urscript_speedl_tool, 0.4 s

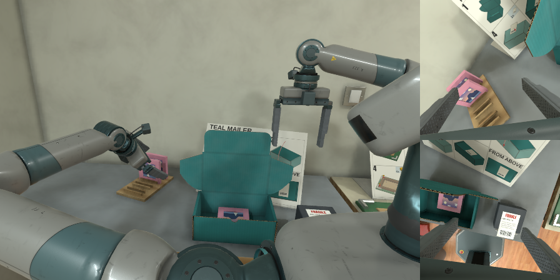R 274 253 750, 0 100 0, 100 0 0, 128. L -192 381 866, 30 61 73, 59 48 -65, 128. Base. Camera 561, 1 32 95, 100 -3 0

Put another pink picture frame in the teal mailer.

speedl(in_tool([0.000, 0.000, 0.000, 0.00, 0.00, 0.00]), a=5) # right
rq_move(0) # right
speedl(in_tool([-0.068, -0.176, 0.162, 0.00, 0.06, -1.00]), a=5) # left
rq_move(0) # left
set_base([0.000, 0.000, 0.000])
